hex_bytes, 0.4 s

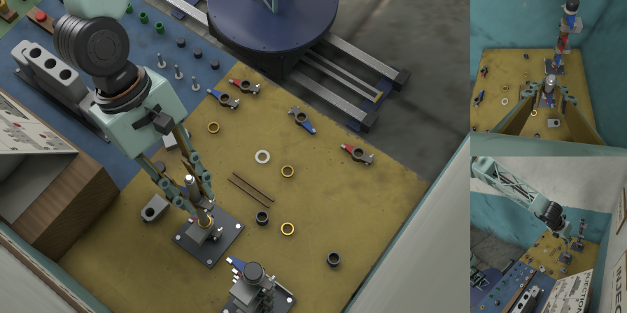R -131 975 357, 34 87 -37, -74 1 -67, 30. Camera 1223, -5 91 40, 100 6 0

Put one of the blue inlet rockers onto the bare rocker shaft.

604801B73800800800DFA
